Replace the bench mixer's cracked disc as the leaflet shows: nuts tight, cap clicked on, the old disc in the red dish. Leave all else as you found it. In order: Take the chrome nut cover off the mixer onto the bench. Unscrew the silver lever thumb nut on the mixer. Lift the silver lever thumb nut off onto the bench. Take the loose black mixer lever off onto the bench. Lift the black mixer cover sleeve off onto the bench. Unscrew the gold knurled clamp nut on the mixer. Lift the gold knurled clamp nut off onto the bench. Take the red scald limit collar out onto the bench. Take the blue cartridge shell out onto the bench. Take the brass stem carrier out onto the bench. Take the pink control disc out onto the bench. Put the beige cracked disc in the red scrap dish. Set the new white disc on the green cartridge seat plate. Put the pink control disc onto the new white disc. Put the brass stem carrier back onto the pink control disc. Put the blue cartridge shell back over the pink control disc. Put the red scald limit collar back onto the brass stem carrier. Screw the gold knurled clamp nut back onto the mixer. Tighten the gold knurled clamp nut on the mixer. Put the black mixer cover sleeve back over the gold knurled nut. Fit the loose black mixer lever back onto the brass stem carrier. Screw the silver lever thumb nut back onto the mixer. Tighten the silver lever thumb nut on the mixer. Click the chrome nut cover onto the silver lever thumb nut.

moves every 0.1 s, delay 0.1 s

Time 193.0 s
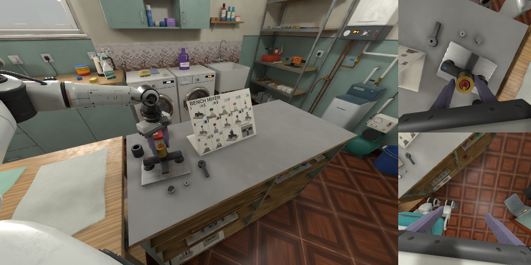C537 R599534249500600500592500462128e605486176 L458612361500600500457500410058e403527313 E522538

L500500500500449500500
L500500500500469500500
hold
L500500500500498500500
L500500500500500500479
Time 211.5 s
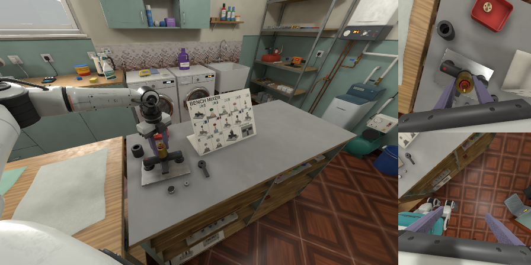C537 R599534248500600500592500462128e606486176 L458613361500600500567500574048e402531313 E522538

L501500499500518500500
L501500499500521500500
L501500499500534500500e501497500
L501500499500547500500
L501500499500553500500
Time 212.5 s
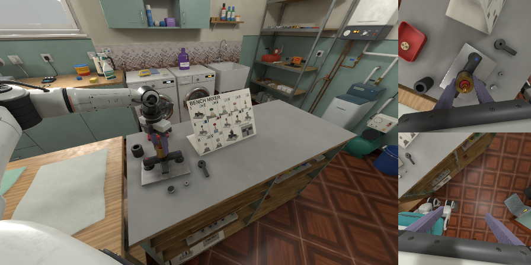C537 R599534248500600500592500462128e606486176 L458613361500600500580500441048e402532313 E522538

hold
hold
hold
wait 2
L500500500500477500500
L500500500500454500500
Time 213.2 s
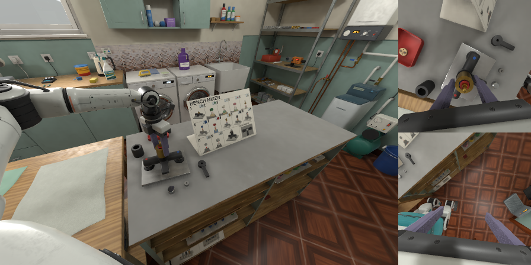C537 R599534249500600500592500462128e606486176 L458614361500600500582500443058e402532313 E522538

L500500500500446500500e502497501
L500500500500445500500
L500500500500445500500
L500500500500446500500
L500500501500446500500e502497501
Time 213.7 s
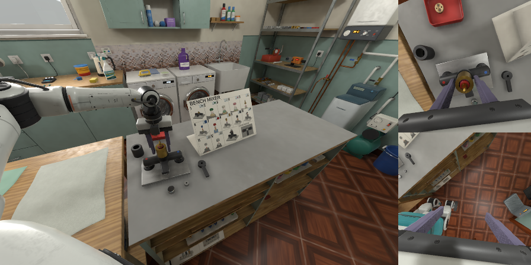C537 R599533249500600500592500462128e605486176 L458613360500600500591500541058e402531313 E522538

L500500500500445500500
L500500500500445500500
L500500500500446500500
L500500500500446500500e501496500
L500500500500446500500
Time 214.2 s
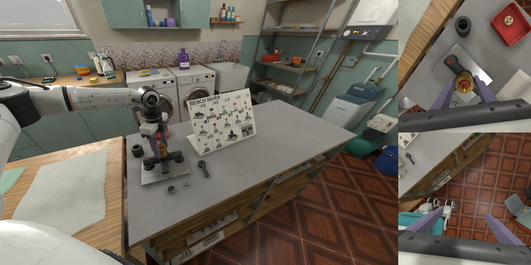C537 R599534249500600500592500462128e606486176 L458613361500600500511500599058e403530313 E522538

L500499500500445500500
L500500500500445500500
L500500500500446500500
L500500500500446501500e501496500
L500501500500446501500
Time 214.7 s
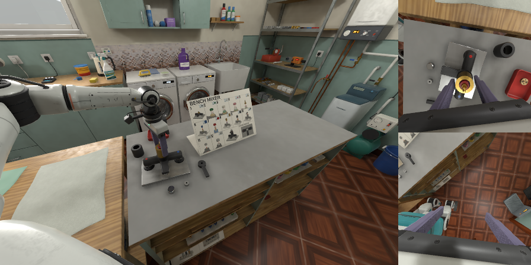C537 R599534248500600500592500462128e606486176 L458613361500600500420500560058e403529313 E522538

L500500500501446500500
L500500500501445500500
L500499500500445500500e501497500
L500500500500446500500
L500500501500446500500
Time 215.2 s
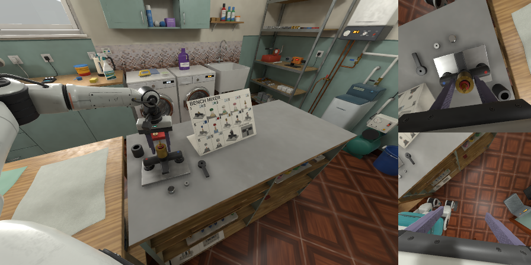C537 R599534249500600500592500462128e606486176 L458613361500600500408500461058e403528313 E522538

L500500500500445500500e501496500
L500500500500445500500
L500500500500446500500
L500501500500450500500
L500500500500469500500
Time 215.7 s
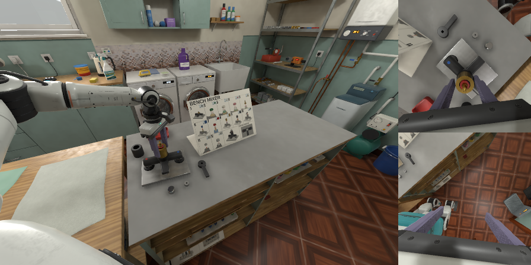C537 R599534249500600500592500462128e606486176 L458613361500600500486500401058e403527313 E522538

L500500500500489500500
hold
L499500500500500500479
hold
L500500500
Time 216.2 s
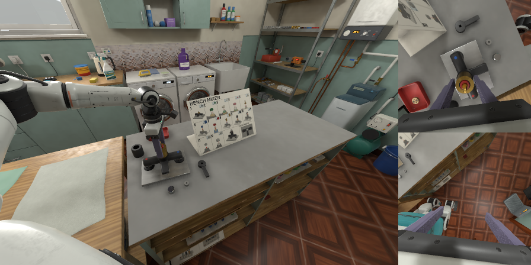C537 R599534249500600500592500462128e606486176 L458613361500600500505500400058e403527313 E522538

hold
hold
hold
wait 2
L500500500500521500500e502497501
L500500500500542500500
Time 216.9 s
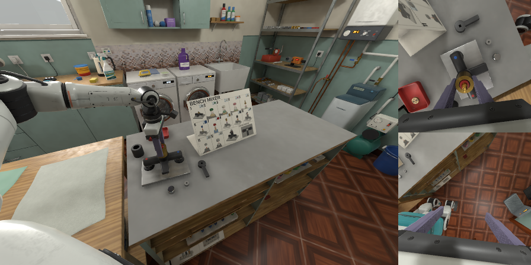C537 R599534249500600500592500462128e606486176 L458613361500600500501500400048e403527313 E522538

L500500500500548500500
L500500500500548500500
L500500500500549500500
L500500500500549500500
L500500500500549500500e502498501
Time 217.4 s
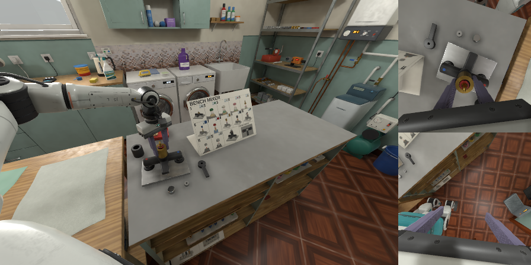C537 R599534248500600500592500462128e606486176 L458614361500600500421500439048e403529313 E522538

L500500500500549500500
L500500500500549500500
L500500500500549500500
L500500500500549500500
L500500500500549500500
